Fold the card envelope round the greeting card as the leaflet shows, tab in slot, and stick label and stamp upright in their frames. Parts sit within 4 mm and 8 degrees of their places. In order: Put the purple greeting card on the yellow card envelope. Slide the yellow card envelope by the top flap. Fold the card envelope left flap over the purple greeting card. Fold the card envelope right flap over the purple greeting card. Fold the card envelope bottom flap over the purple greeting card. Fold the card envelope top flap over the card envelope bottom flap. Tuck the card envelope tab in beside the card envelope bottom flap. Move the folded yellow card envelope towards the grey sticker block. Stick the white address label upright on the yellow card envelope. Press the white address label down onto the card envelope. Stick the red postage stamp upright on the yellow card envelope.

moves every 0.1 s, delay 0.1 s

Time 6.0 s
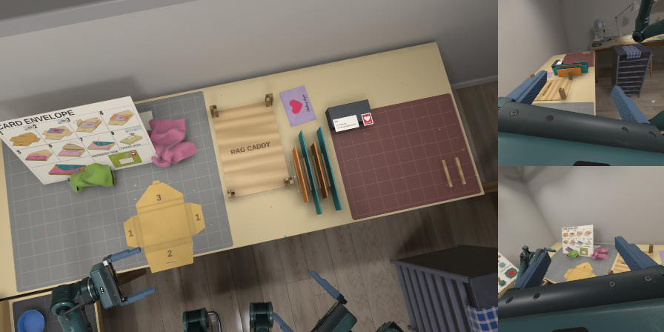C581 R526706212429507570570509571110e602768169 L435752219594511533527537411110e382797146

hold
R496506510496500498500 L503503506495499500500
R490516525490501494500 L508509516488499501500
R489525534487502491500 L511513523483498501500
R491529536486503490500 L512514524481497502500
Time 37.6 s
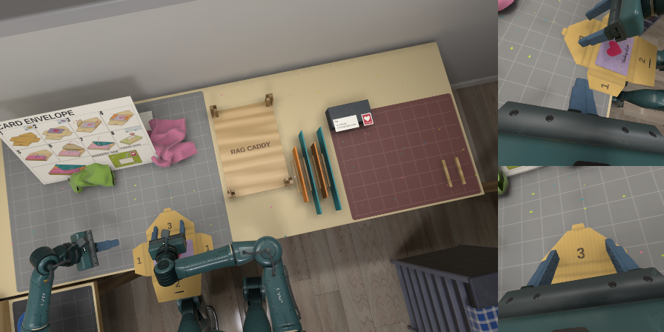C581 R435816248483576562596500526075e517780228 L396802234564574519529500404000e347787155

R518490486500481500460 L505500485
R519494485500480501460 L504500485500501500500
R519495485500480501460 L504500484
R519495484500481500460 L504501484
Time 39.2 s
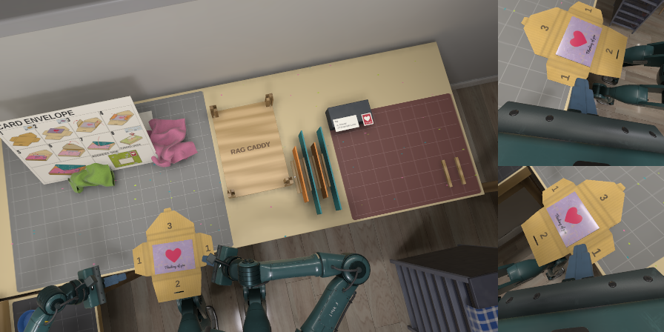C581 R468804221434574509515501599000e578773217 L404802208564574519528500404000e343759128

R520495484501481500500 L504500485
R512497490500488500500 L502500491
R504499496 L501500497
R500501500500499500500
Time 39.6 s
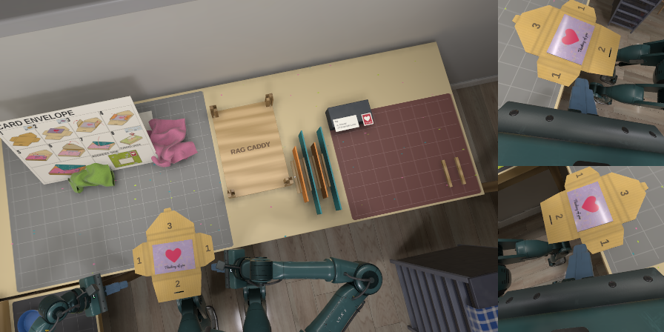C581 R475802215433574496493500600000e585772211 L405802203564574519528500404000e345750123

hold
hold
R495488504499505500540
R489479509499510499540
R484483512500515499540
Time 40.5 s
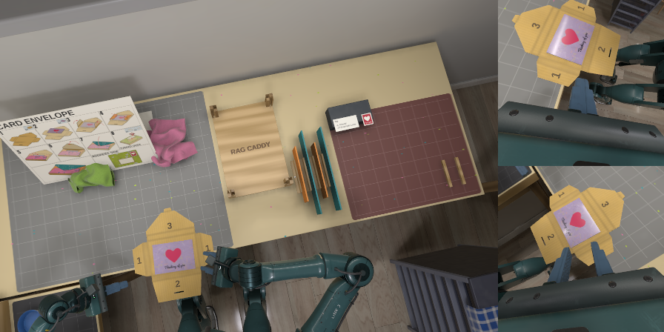C581 R467796222435575512519501598039e577767218 L405802203564574519528500404000e345751123

R481499515500519500540
R482500514500519500535
R482500514500518500500
R482500514500518500500
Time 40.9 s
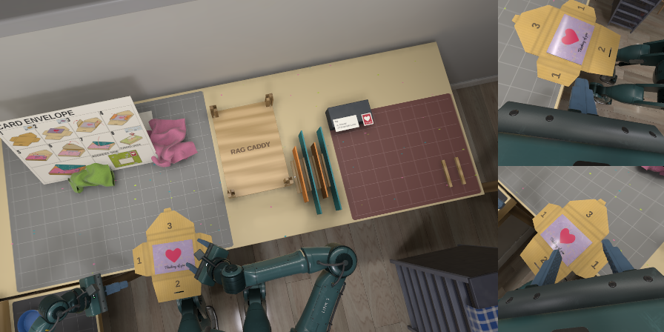C581 R459796228441575529545501589075e564765225 L405802203564574519528500404000e345751123

R483500514500518500500
R483500514500519500500
R483500514500519499500
R483500513500518499500e464491505
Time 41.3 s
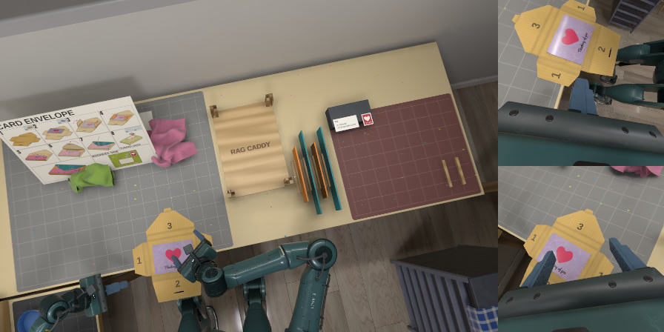C581 R451796234451576543567501574092e550763230 L405802203564574519528500404000e345751123

R483500513500518500500
R483500513500518500500
R483500513500518499500
R483500513500518499500
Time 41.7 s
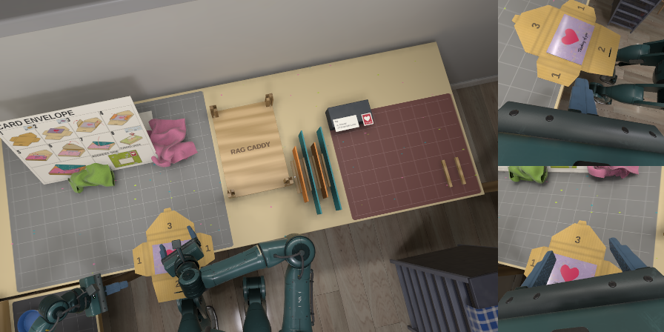C581 R443796240467576556586501550092e531760231 L405802203564574519528500404000e345751123

R483501513500518500500
R483505514500518500500
R484511516500517500500
R488526519500512500500
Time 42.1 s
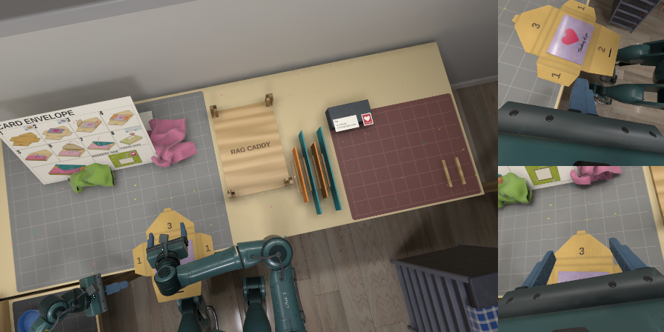C581 R436797246481577561596500529092e520760230 L405802203564574519528500404000e345751123

R492537519500506500500
R497527512
R499510504
hold
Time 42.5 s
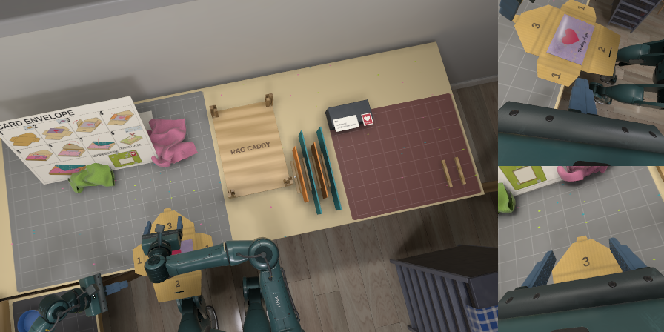C581 R433809253489577563599500517092e513765229 L405802203564574519528500404000e345751123

hold
R500516496
R501530492
R501531493
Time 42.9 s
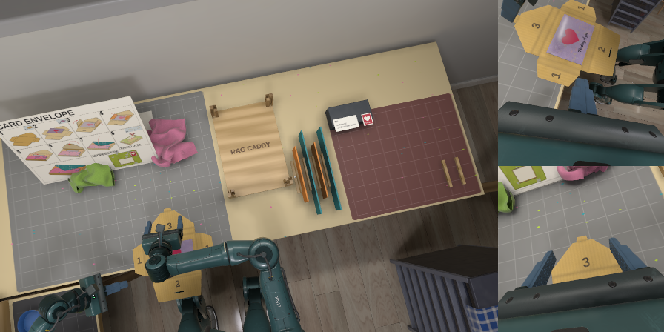C581 R433811252489577563598500517092e513767229 L405802203564574519528500404000e345751123

R500522497
R500516499
R500513500
R500508500
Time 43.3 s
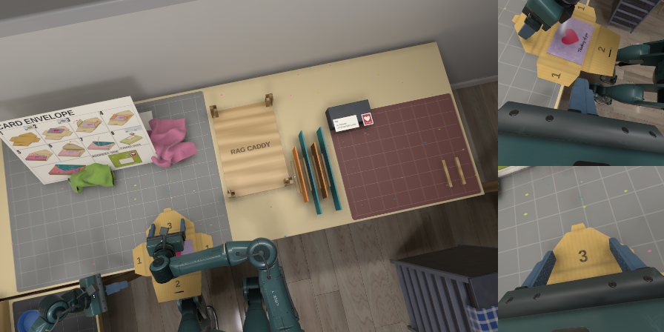C581 R433821251489577563598500517092e513772229 L405802203564574519528500404000e345751123

hold
hold
R500506500
R500508500500500499500
R500508501
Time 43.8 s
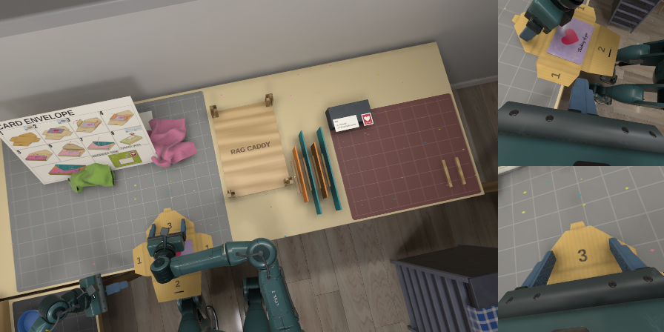C581 R433822251488576564598500517092e513773228 L405802203564574519528500404000e345751123

R499508502499499499500
R498508504
R498508506498498499500
R498508506
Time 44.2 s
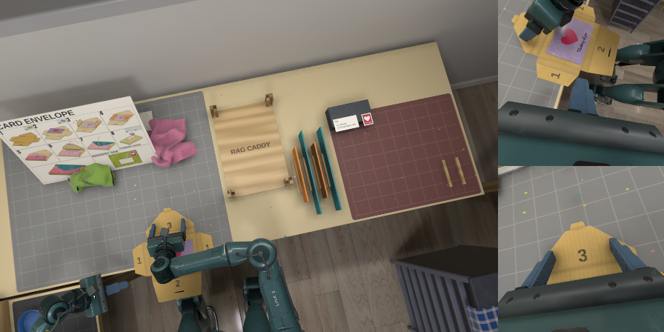C581 R433822251488576564598500518092e513773228 L405802203564574519528500404000e345751123

R499508506
R499508505
hold
hold
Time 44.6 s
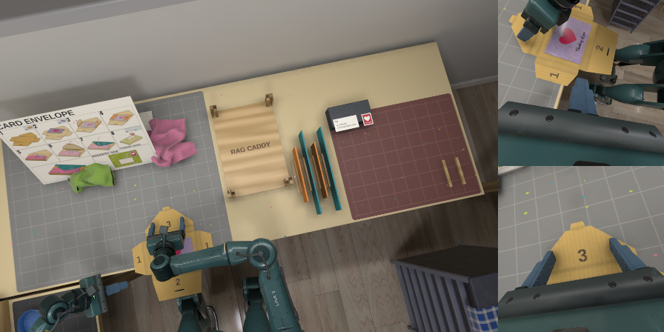C581 R432822252487576563598500520092e513773228 L405802203564574519528500404000e345751123

hold
R500497503
R501486502500499499460
R506476498500494500460
R511475491500488501460
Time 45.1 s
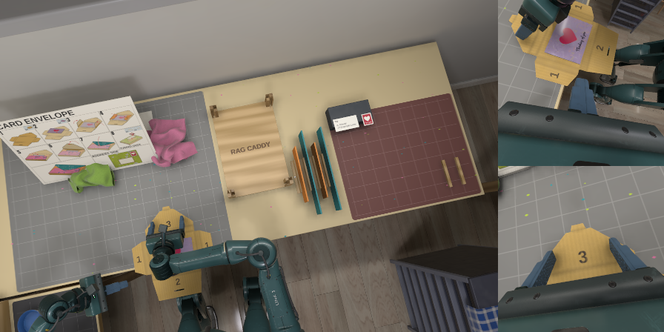C581 R432820253487577563598500520091e513772229 L405802203564574519528500404000e345751123

R515483489500485501460
R517491487500483500460e534490506
R517495487500482500460
R517495486500481500460
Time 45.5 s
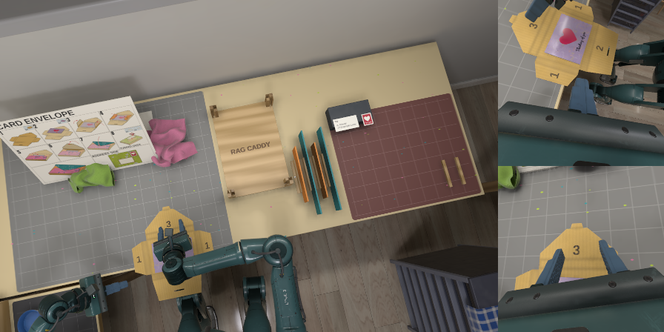C581 R438813248474576559592500540055e525767231 L405802203564574519528500404000e345751123

R518496486500481500460
R518495486500482500463
R518495485500482501500
R518495485500482501500
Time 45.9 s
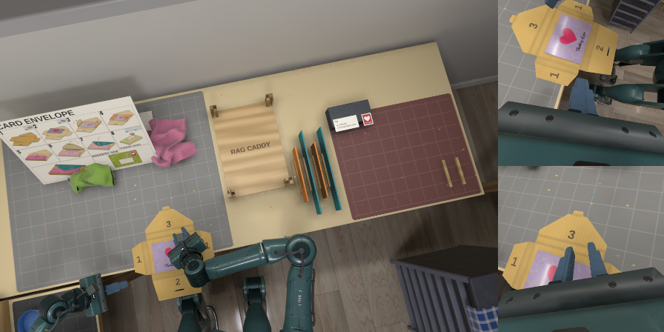C581 R446810241457576549575500566015e545765231 L405802203564574519528500404000e345751123

R518495485500482500500
R518495485500482500500
R519495485500481500500e536495489
R519495485500481500500e534493487 Le500501501
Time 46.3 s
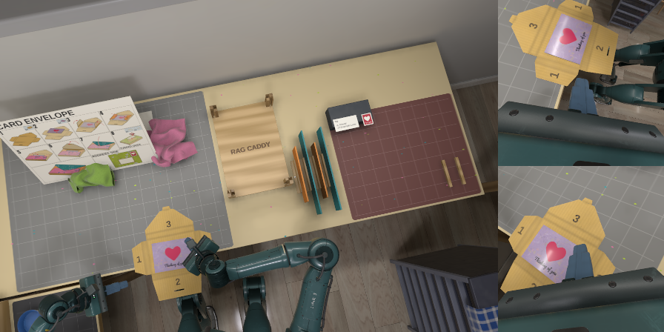C581 R454808234445575536555500584000e560764227 L405802203564574519528500404000e345750123

R519496484500482500500e532493486
R519496484499482500500
R519493485500481501500
R519494484500481501500
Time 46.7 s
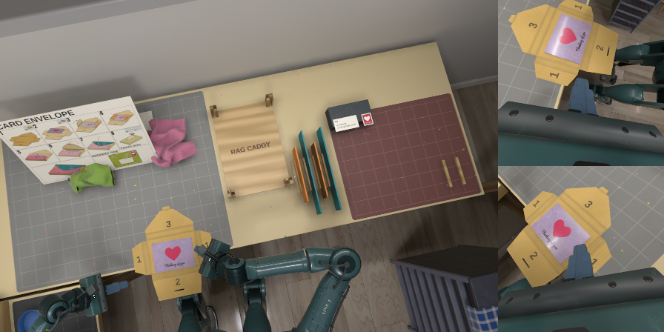C581 R462806228437575520530500595000e574762220 L405802203564574519528500404000e345752122

R520496484500481500500
R520495484500481500500
R520495484500481500500
R519495485500483500500e518501486
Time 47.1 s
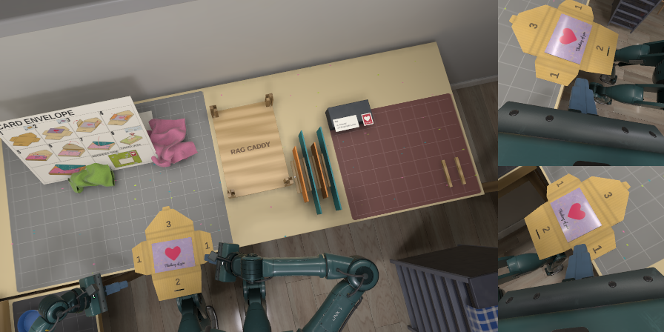C581 R470804222434575504507500600000e581763215 L405802203564574519528500404000e345752122

R512497490500489500500e511498491
Re504498497
hold
hold
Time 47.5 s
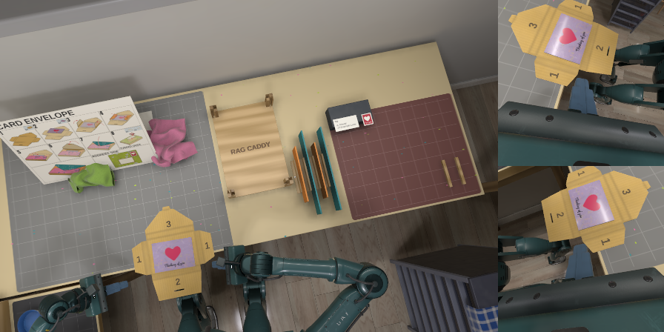C581 R475802217434574493490500600000e586763211 L405802203564574519528500404000e345751122

L511492508500502500540
L523486515500503501540
L528493520499502501540e491570543
L530503521500501501540
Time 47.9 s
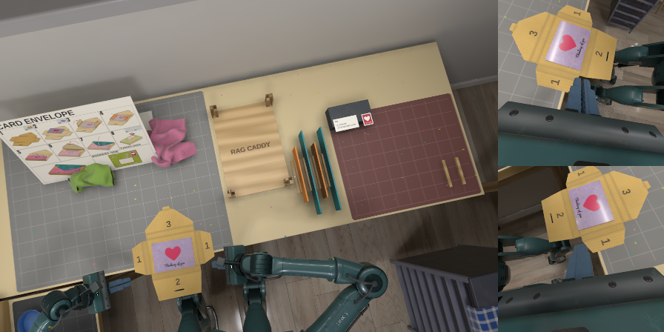C581 R475802217434575493490500600000e586763211 L410799206564575517525500403007e343761129

L533509523500502501540
L538513526500503501540
L543513529500503501540
L545513529500503501540
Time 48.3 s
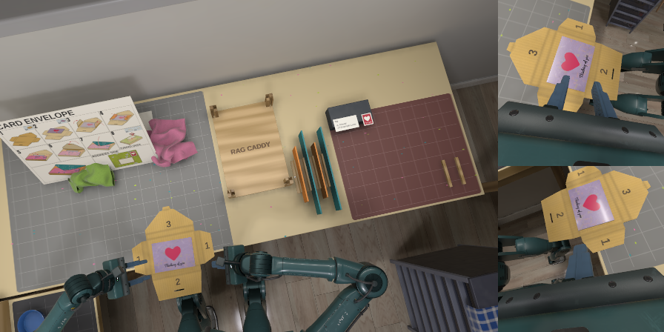C581 R475802217434575494490500600000e586762211 L423802216564576515523500403043e347787151

L539512525500503501540
L522507515500501501540
L507502505500500500540
hold
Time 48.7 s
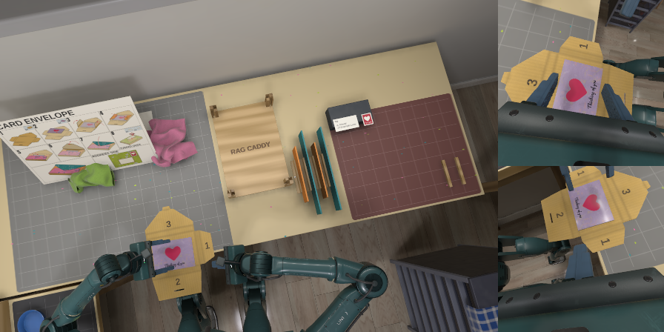C581 R475802218434575494490500600000e586762211 L439807226563577512519499402079e357797171

hold
hold
hold
L500512497500501500500
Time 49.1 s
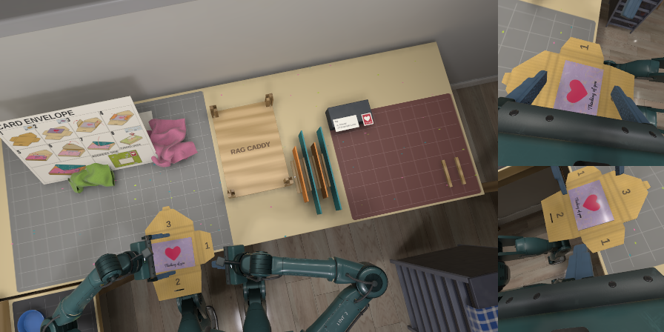C581 R475802217434575494490500600000e586762211 L439807226563576512519500402110e357797171

L501524495500502500500
L501528494500502500500
L501526495
L500521497500501500500
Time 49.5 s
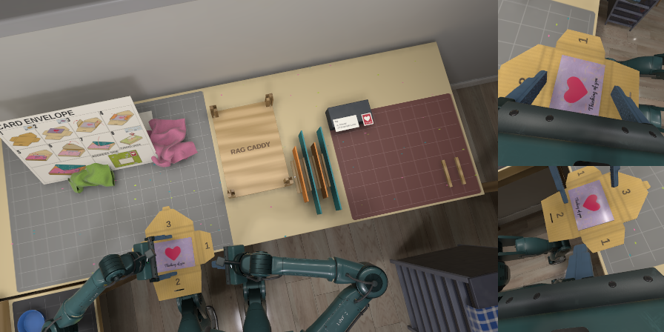C581 R475802218434575493490500600000e586762211 L439815224563577511517499401110e357800167

L500515499
L500510500
L500508500
hold
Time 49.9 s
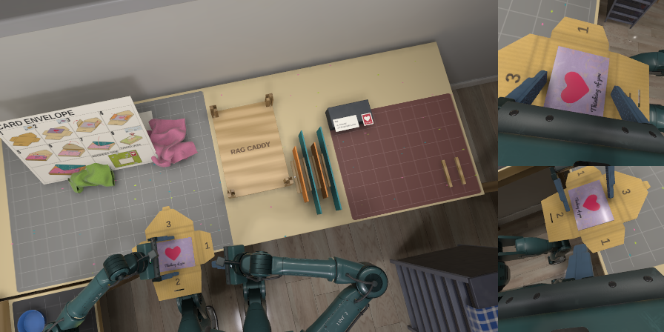C581 R475802218434575493490500600000e586762211 L439822224564576510516499401110e357802164

hold
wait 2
L500501500500500500475
hold
hold
